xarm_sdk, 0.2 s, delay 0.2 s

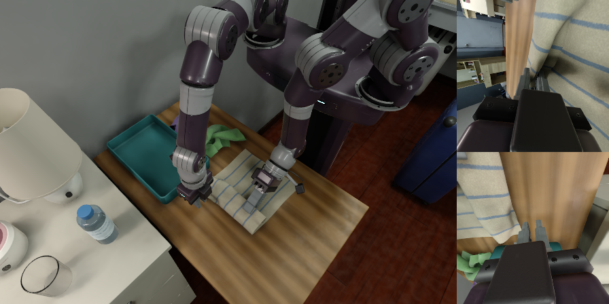R 499 -56 46, 0 -1 -100, 100 9 -1, 15. L 410 70 35, 78 0 -62, -62 1 -78, 16. Base. Camera 706 275 790, -43 -42 -80, -68 73 -2
right.set_servo_cartesian([499.1, -55.8, 45.9, -179.7, 0.3, 95.2])
right.set_gripper_position(132)
left.set_servo_cartesian([410.0, 69.7, 34.8, -128.4, 0.3, -90.2])
left.set_gripper_position(145)
base.move(0.0, 0.0, 0.0)

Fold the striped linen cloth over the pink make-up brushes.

right.set_servo_cartesian([499.3, -55.8, 45.7, -179.8, 0.3, 95.3])
left.set_servo_cartesian([408.8, 69.3, 42.9, -128.3, 0.3, -90.1])
left.set_gripper_position(272)
base.move(0.2, 0.1, 0.0)
